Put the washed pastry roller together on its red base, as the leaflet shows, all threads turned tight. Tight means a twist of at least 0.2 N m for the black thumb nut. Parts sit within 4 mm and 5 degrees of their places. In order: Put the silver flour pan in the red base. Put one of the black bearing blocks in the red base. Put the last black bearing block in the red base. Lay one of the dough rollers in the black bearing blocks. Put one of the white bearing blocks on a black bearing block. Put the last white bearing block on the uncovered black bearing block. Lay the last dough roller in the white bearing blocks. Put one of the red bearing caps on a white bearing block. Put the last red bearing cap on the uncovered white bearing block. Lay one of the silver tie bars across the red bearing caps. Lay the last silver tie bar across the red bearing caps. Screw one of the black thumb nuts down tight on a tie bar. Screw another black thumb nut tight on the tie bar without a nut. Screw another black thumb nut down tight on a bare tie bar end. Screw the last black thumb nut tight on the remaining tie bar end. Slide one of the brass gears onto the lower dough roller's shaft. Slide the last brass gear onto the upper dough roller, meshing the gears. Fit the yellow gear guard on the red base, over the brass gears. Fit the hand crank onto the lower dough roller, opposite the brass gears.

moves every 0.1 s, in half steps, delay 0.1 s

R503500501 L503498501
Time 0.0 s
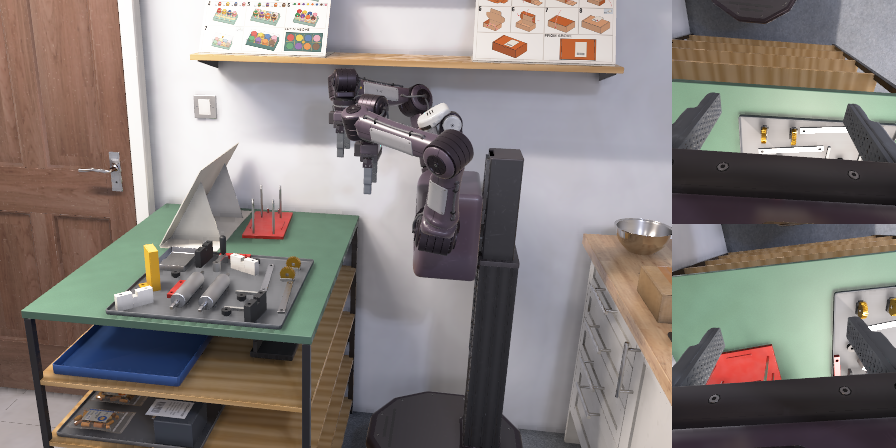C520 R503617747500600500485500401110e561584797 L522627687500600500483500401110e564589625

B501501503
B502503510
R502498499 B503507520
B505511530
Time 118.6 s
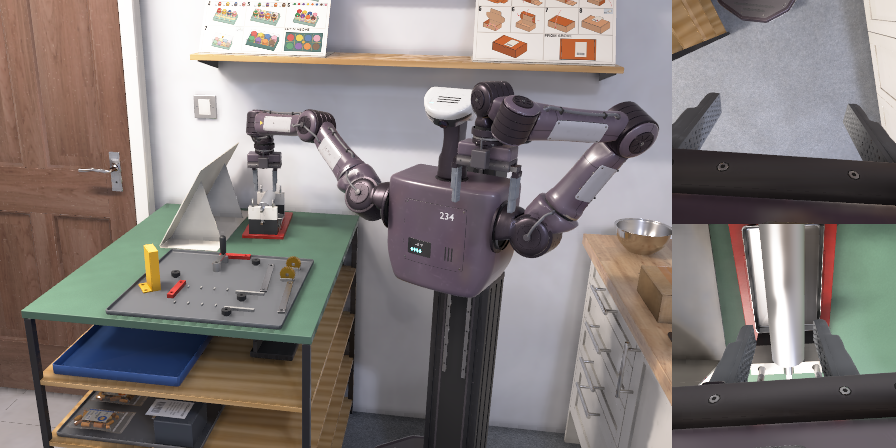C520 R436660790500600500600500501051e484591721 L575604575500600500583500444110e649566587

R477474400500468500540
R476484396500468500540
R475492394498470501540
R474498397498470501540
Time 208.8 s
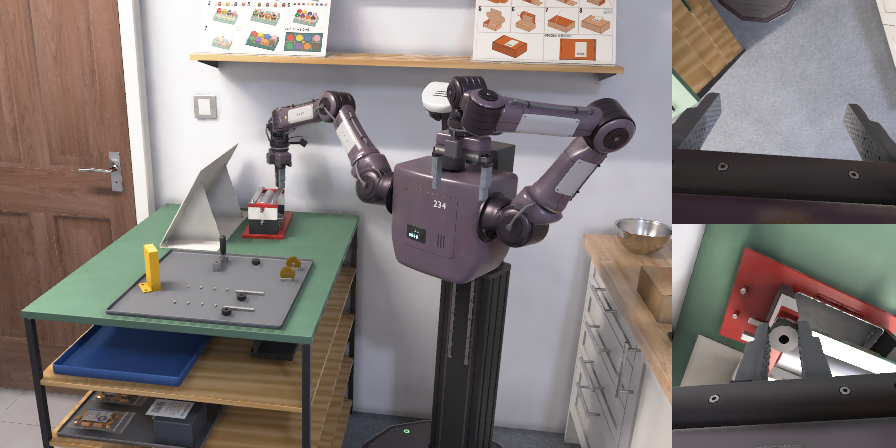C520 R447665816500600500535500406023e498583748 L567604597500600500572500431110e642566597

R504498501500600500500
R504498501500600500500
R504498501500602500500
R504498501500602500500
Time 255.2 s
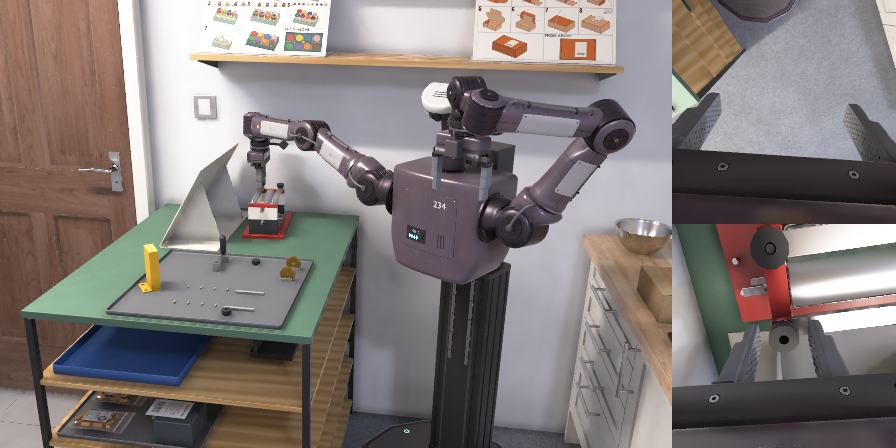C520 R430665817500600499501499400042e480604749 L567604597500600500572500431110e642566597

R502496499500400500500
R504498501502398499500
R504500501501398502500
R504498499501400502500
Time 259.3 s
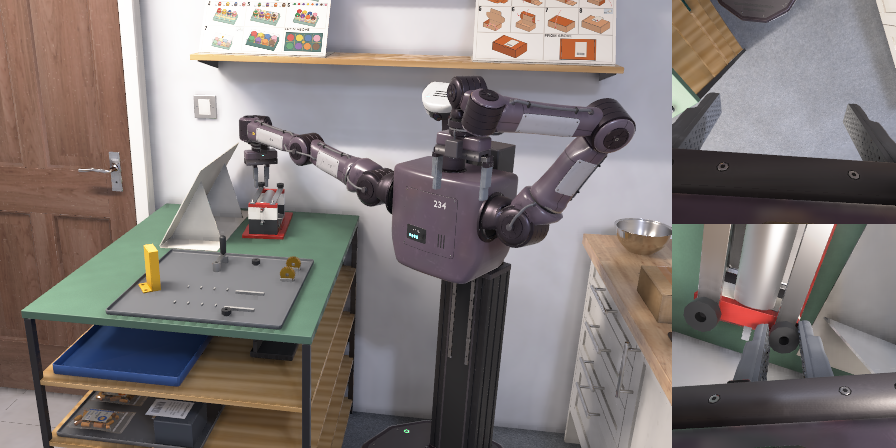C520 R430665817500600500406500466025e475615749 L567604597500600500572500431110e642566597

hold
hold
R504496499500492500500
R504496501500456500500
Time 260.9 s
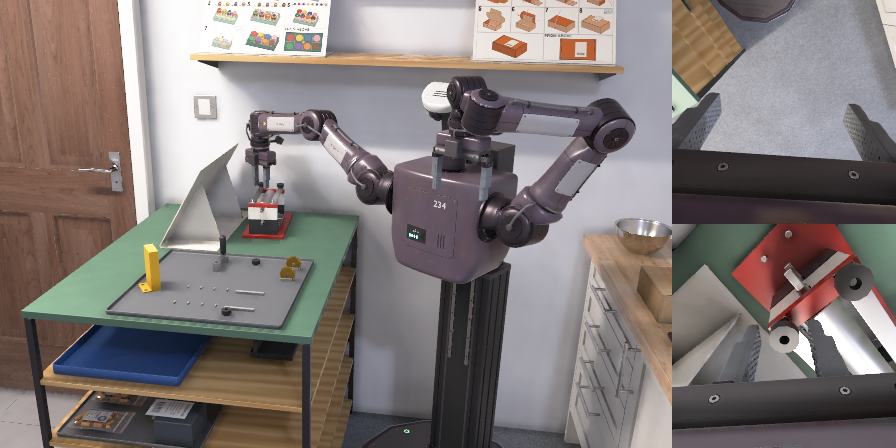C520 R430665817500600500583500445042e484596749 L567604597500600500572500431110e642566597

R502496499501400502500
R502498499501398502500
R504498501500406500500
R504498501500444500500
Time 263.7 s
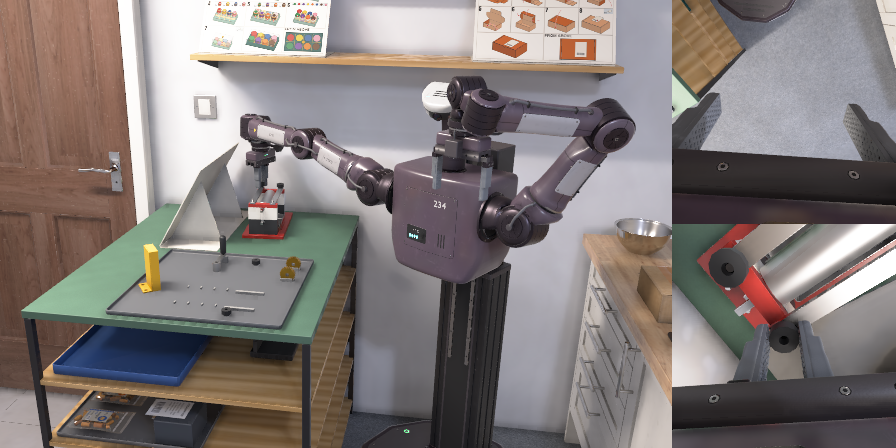C520 R430665817500600500439500421025e477611749 L567604597500600500572500431110e642566597

R502500499500594500500e499510503
R502500499500558500500
hold
hold
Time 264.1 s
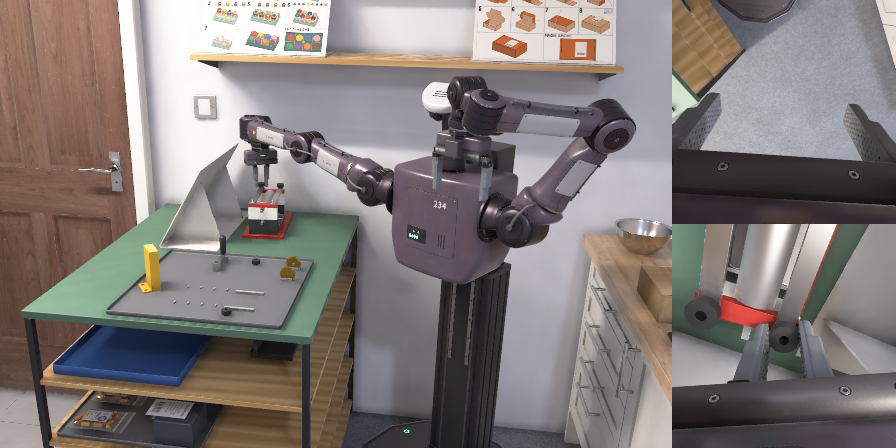C520 R430665817500600500406500465025e476614749 L567604597500600500572500431110e642566597

R502500499500500500500
hold
R502500499500500500517
hold
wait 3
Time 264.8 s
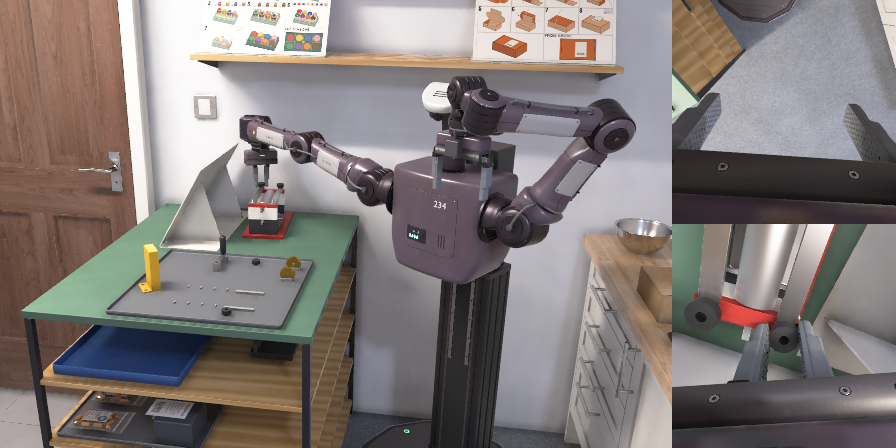C520 R430665817500600500406500465027e476614749 L567604597500600500572500431110e642566597

R503498501
R504496501500492500500
R506496500500456500500
R504496499500418500500
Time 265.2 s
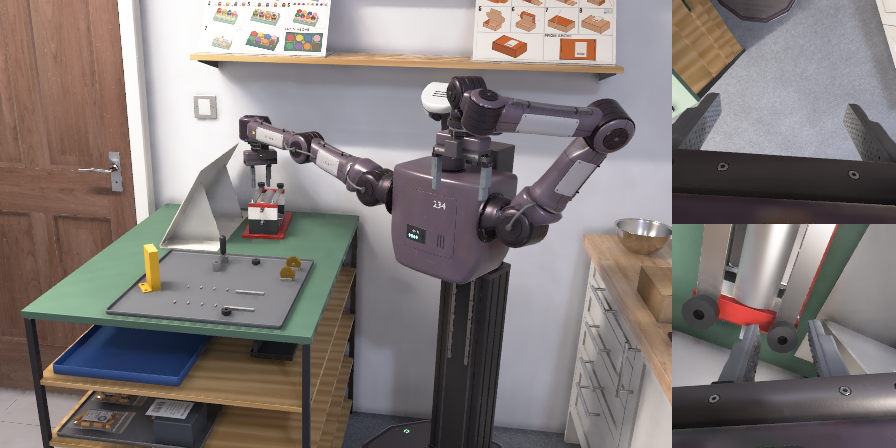C520 R430666817500600500409500459042e476614749 L566604597500600500572500431110e642566597

R504496499500400500500
R504498499500398500500
R502498499500398500500
R502498499500398500500
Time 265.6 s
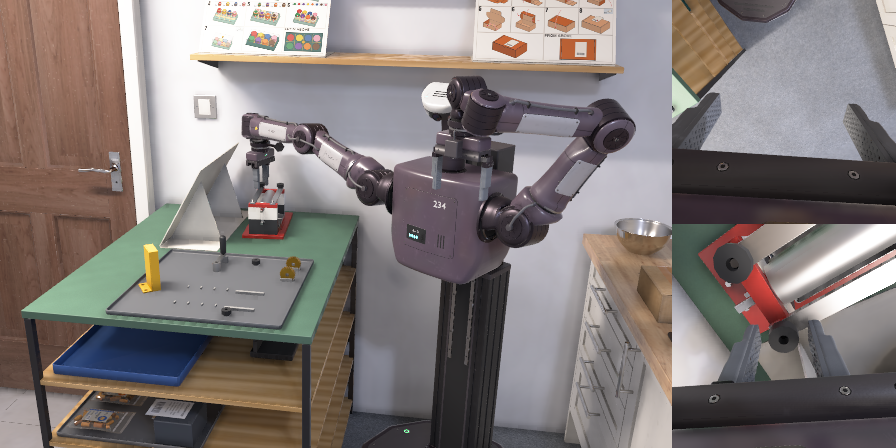C520 R430665817500600500462500407042e478607749 L567604597500600500572500431110e642566597

R504498501501400502500
R504498501501400502500
R504496499500400500500
R504498499500400500500
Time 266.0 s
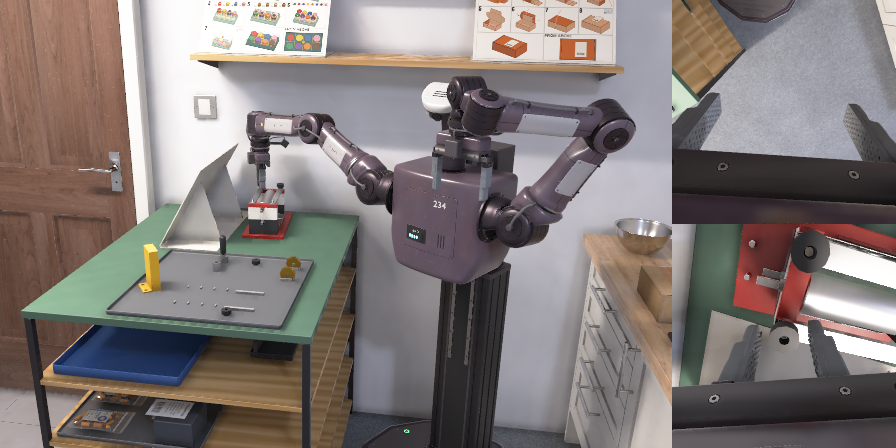C520 R430665817500600500539500408042e483599749 L567604597500600500572500431110e642566597

R503498501500398500500
R503498501500400500500
R503498501501400502500
R504498501501400502500
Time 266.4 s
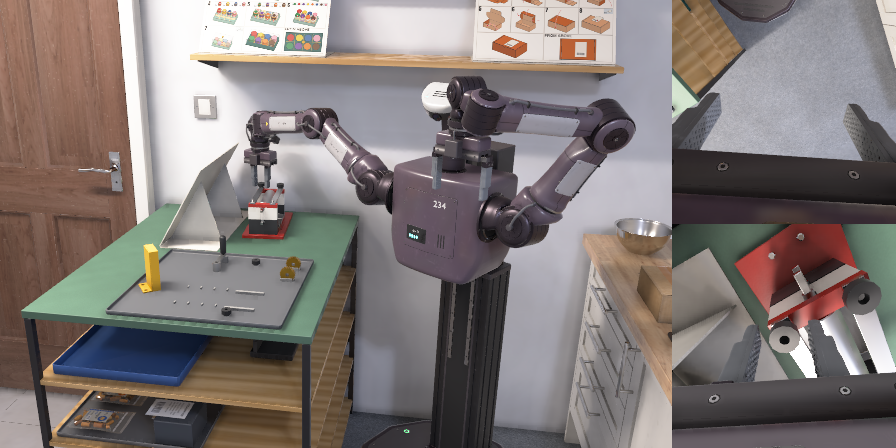C520 R430665817501600500593499462042e485595749 L566604597500600500572500431110e642566597

R504496499500400500500
R502496499500406500500
R502500499498442501500
hold
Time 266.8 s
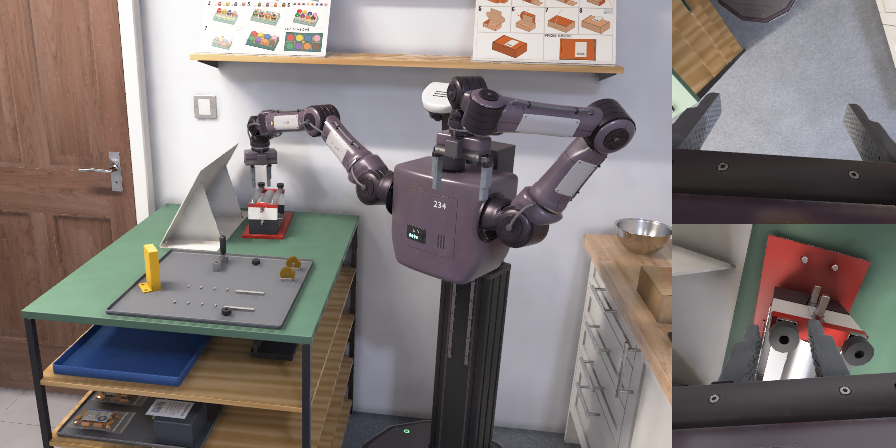C520 R430665817500600500595500533042e486593748 L567604597500600500572500431110e642566597

hold
R504498501501500502460
R504496499501500502460
R504496499500502500460
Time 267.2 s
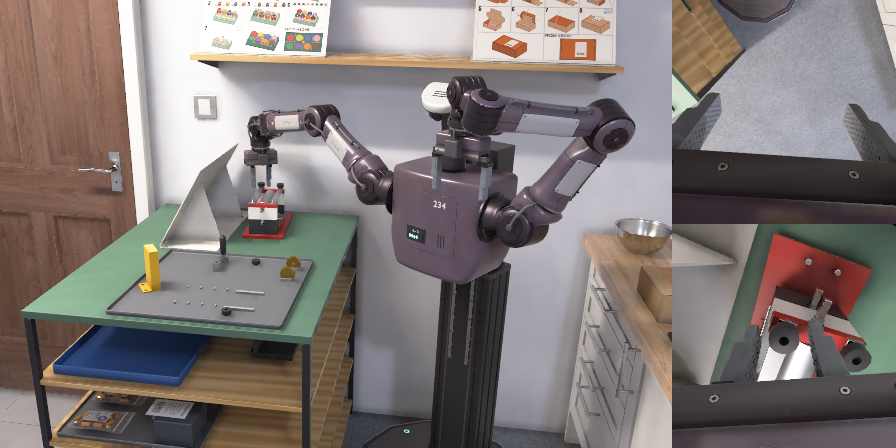C520 R430665817500600500593500536042e487593748 L567604597500600500572500431110e642566597

hold
R503500501500500500463
hold
R503500501500506500500
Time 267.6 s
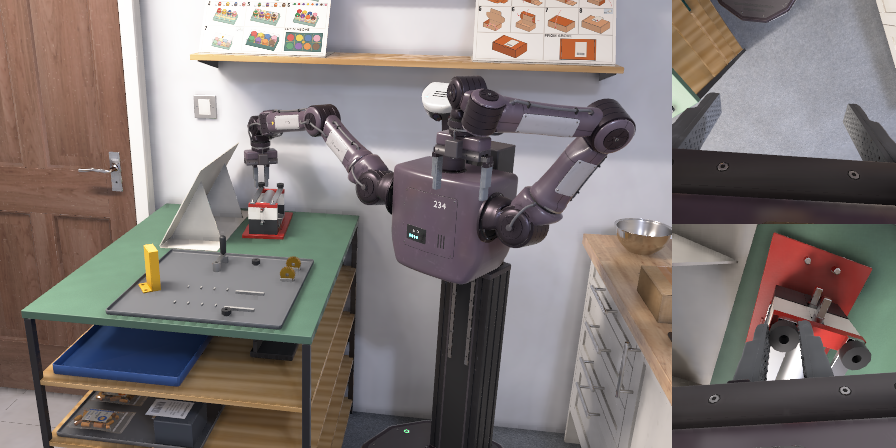C520 R430665817500600500594500535025e487592748 L567604597500600500572500431110e642566597

R503500501500544500500
R503500501500582500500
R503500501500598500500
R503500501500602500500
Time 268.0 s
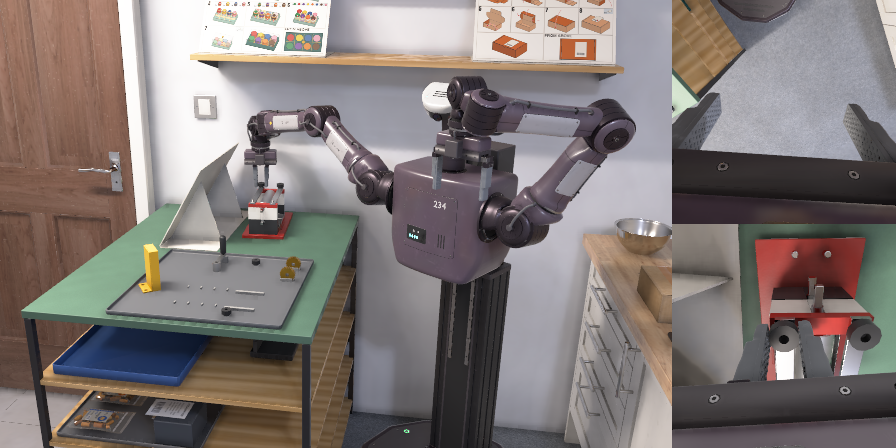C520 R430665817500600500600500494025e487593749 L567604597500600500572500431110e642566597

R503500501500604500500e492512501
R503500501500602500500
R503500501500602500500
R503500501500604500500
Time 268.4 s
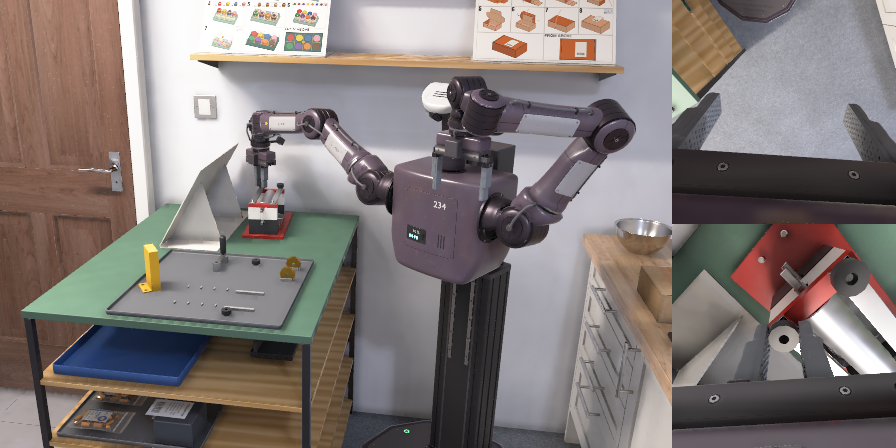C520 R430665817500600500566500425025e485595749 L567604597500600500572500431110e642566597

R504500501500602500500
R504500501500602500500
R504500501500602500500
R504500499500604500500
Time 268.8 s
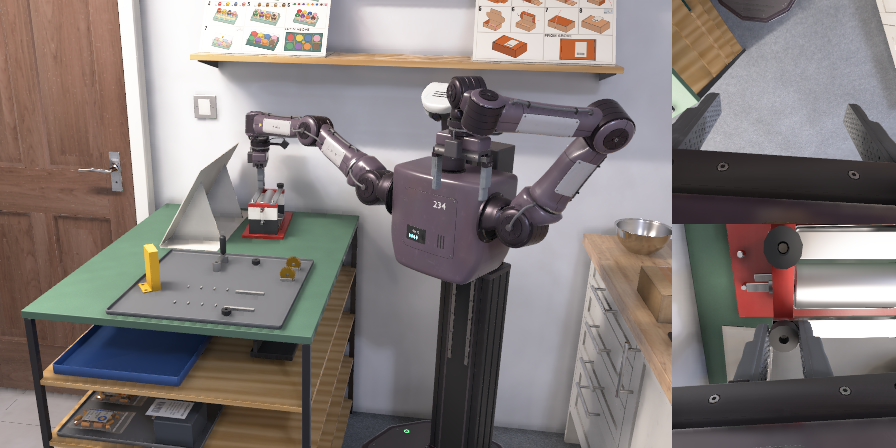C520 R430665817500600500494500400025e482601750 L566604597500600500572500431110e642566597

R504500499500602500500
R504500499500602500500
R504500499500604500500
R504500499500596500500
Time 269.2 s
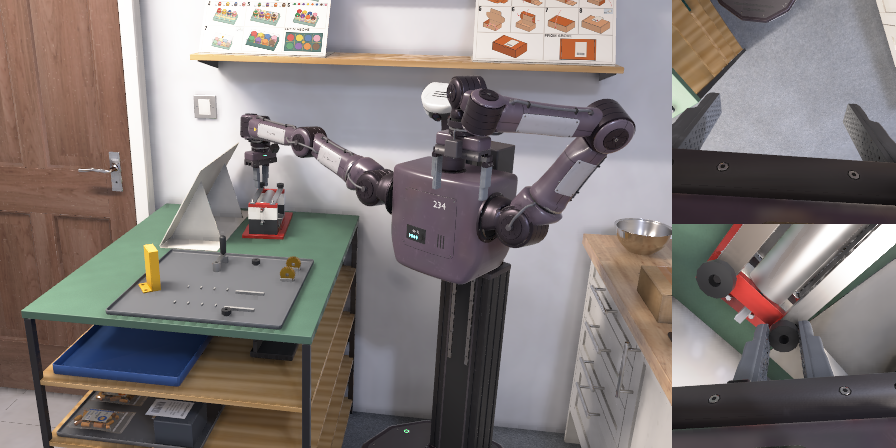C520 R430665817500600500425500434025e477609749 L566604597500600500572500431110e642566597

R504500499500558500500
R504500499498520501500
hold
hold
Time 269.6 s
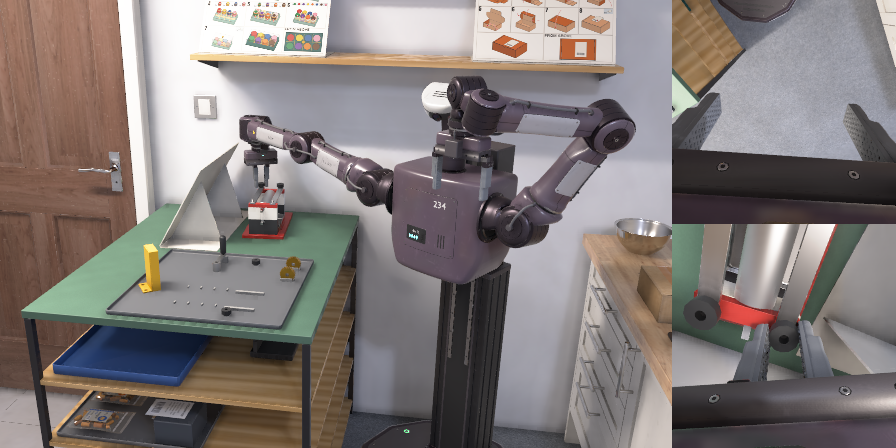C520 R430665817500600500406500465025e476614749 L567604597500600500572500431110e642566597

R504500499500500500517
hold
hold
hold
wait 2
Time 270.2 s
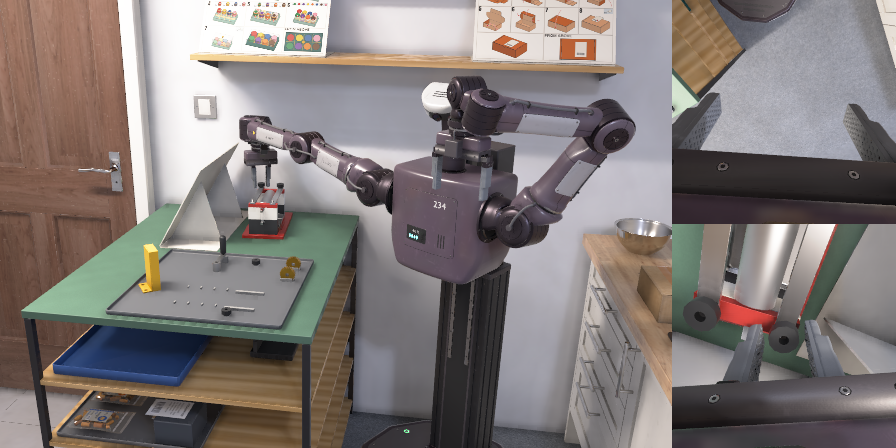C520 R430666817500600500406500465041e476614749 L567604597500600500572500431110e642566597

R502496499500492500500
R504496499500456500500
R504498499500418500500
R504496501500402500500
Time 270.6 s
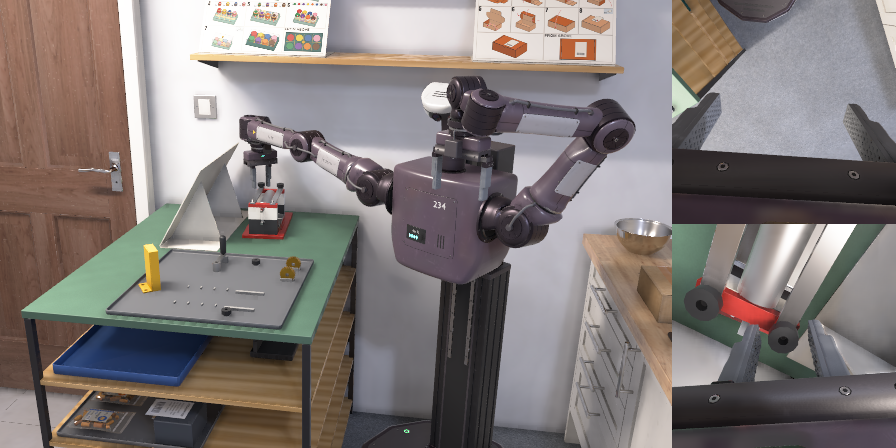C520 R430666817500600500417500444042e476613749 L566604597500600500572500431110e642566597

R504498501500398500500
R502498499498398501500
R502498499500400500500
R504496499501400502500
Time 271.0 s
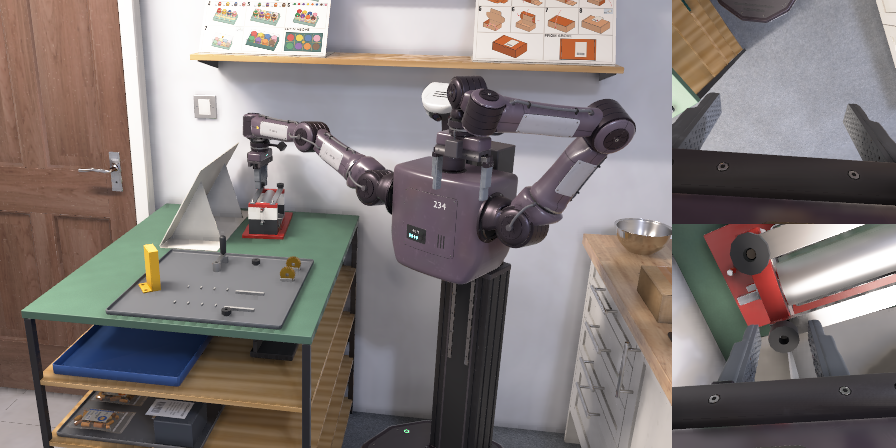C520 R430666817501600499481500402042e479605749 L567604597500600500572500431110e642566597

R504496499501398502500
R504498501500398500500
R504498501500400500500
R502498499501400502500
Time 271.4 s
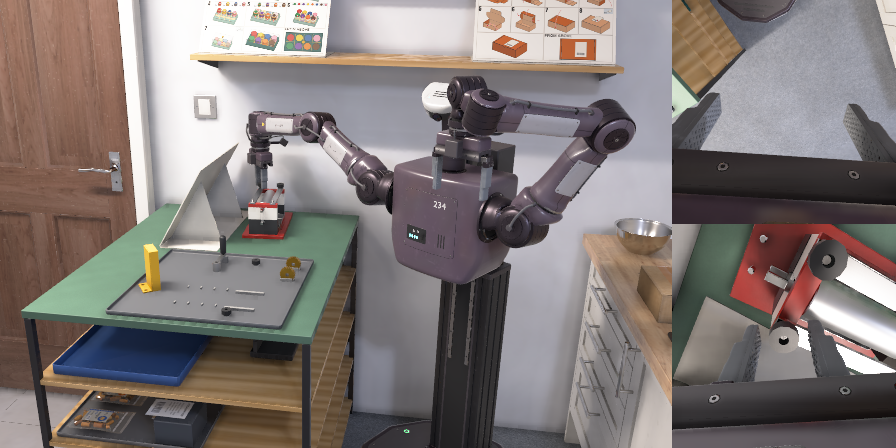C520 R430666817501600500557499418042e483598749 L567604597500600500572500431110e642566597

R503498501501400502500
R503498501500400500500
R504498499500400500500
R504498499500400500500
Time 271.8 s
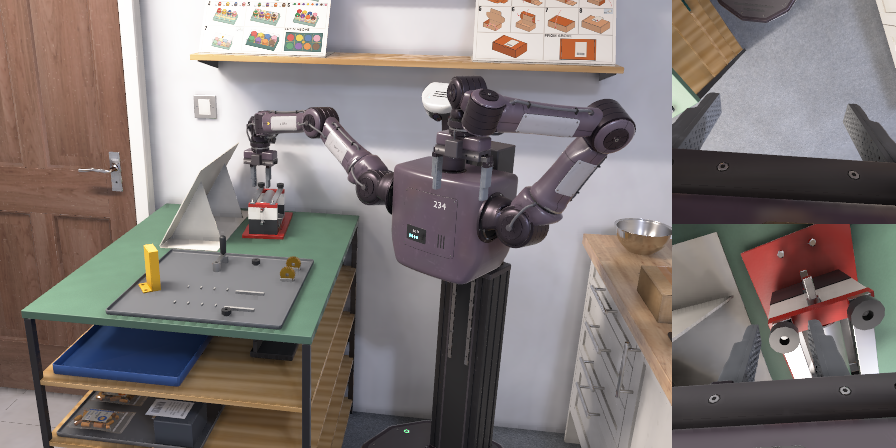C520 R430666817500600500598500482042e486594749 L567604597500600500572500431110e642566597

R503496501501408502500
R503498501501444502500
R502498499500482500500
hold
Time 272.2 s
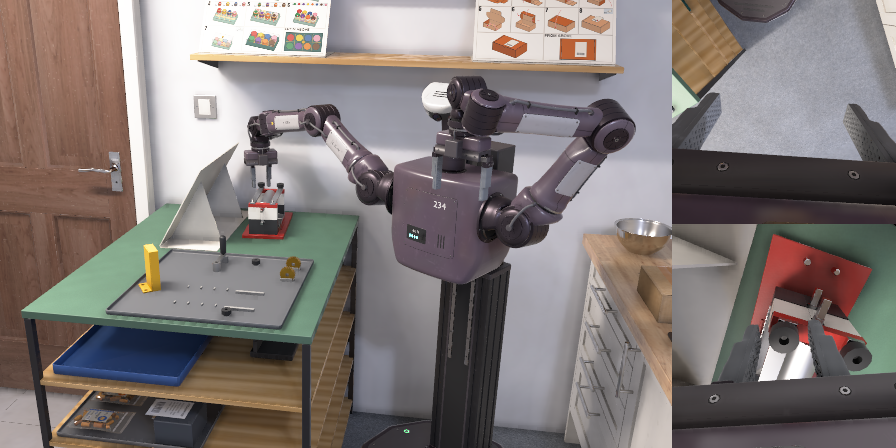C520 R430666817500600500594500535042e487592748 L567604597500600500572500431110e642566597

R504498499498500501460
R504498501498500501460
R503498501501502502460
hold
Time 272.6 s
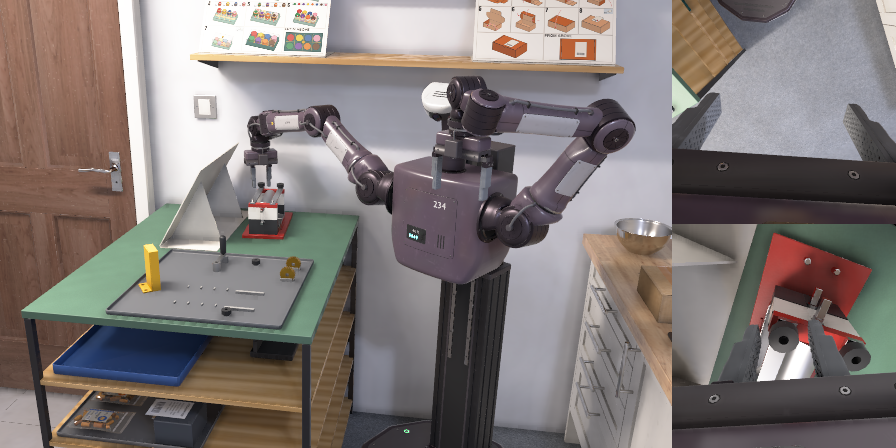C520 R430665817500600499593500536042e487593749 L567604597500600500572500431110e642566597

R504498499500500500460
hold
R504498499500506500500
R504498499500542500500
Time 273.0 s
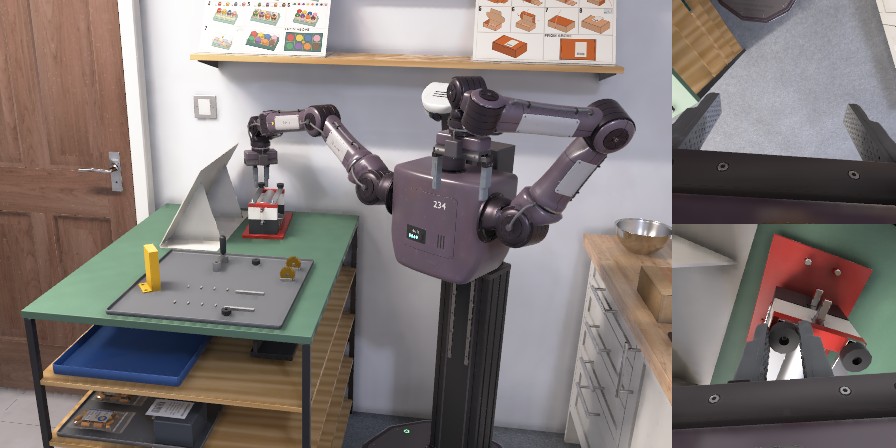C520 R430666817500600500594500535025e487592748 L567604597500600500572500431110e642566597

R504498499500582500500
R504498499500598500500
R502498499500600500500
R502498499500600500500
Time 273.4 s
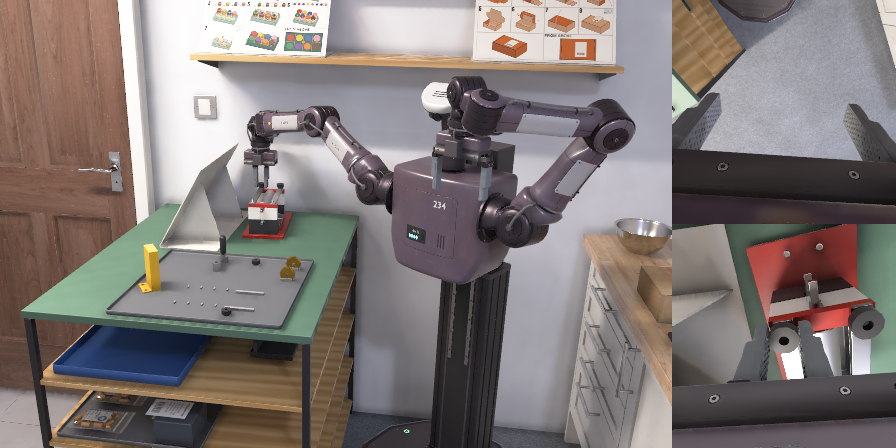C520 R430666817500600500597500474025e486593749 L567604597500600500572500431110e642566597

R502498499500598500500
R502498499500600500500e486520503
R502498499500592500500
R502498499500556500500
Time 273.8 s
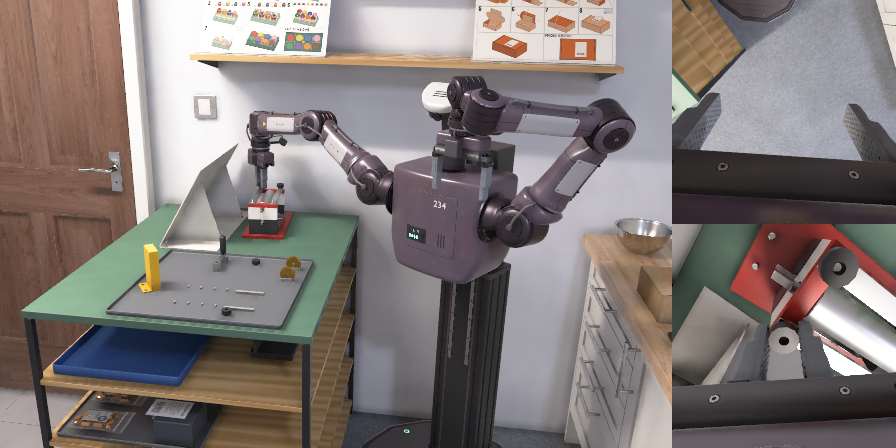C520 R430666817500600500552500414025e484597749 L567604597500600500572500431110e642566597

hold
R502498499500502500500
hold
R502498499500506500500
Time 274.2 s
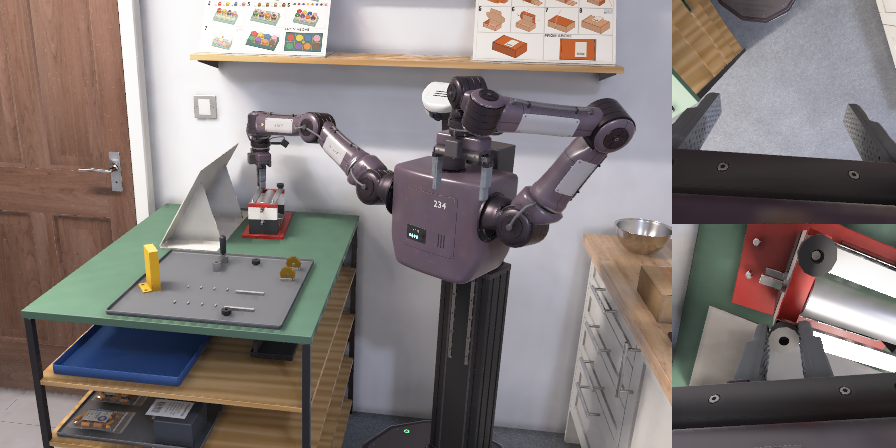C520 R430666817500600500537500407025e483599749 L567604597500600500572500431110e642566597

R502498499500542500500
R502498499500582500500
R502498499500600500500
R502498499500604500500
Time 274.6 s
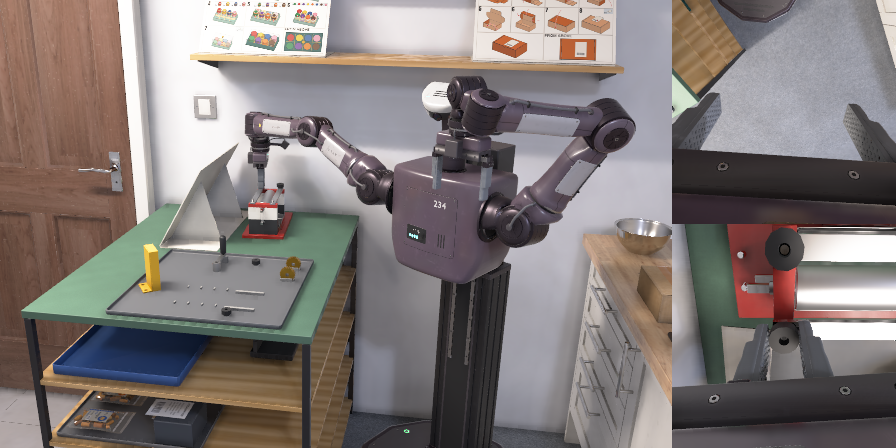C520 R430666817500600500495500400025e481602750 L567604597500600500572500431110e642566597

R502498499500604500500
R502498499500604500500
R502498499500604500500
R502498499500596500500
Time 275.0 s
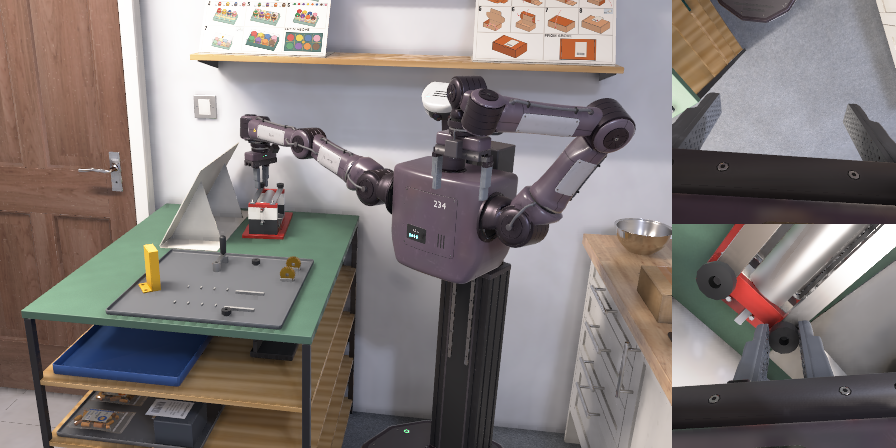C520 R430666817500600500425500434025e477610749 L567604597500600500572500431110e642566597

R502498499500560500500
hold
hold
hold
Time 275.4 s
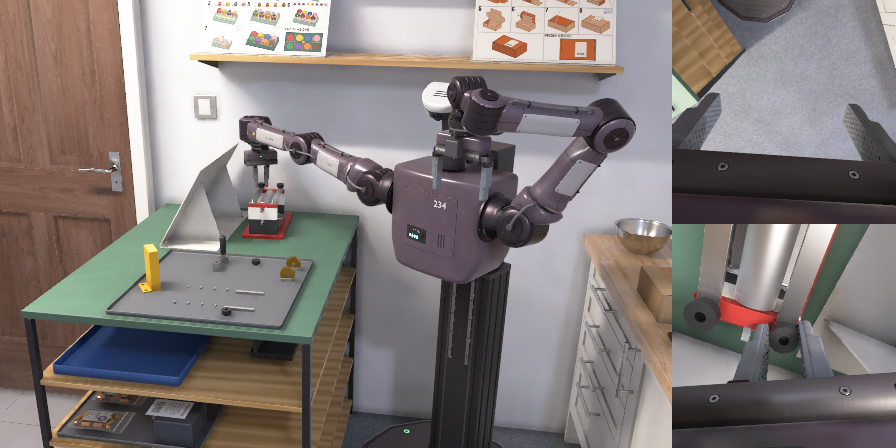C520 R430666817500600500407500464025e475614749 L567604597500600500572500431110e642566597

R503498501500500500517
hold
hold
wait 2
R504496499
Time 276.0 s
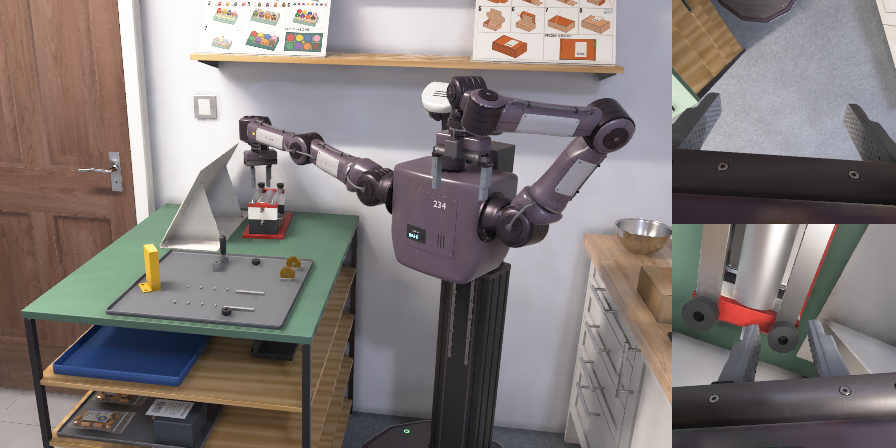C520 R430666817500600500407500465042e475615749 L566604597500600500572500431110e642566597

R504496499501478502500
R504496499501436502500
R504498499500408500500
R504498499500398500500
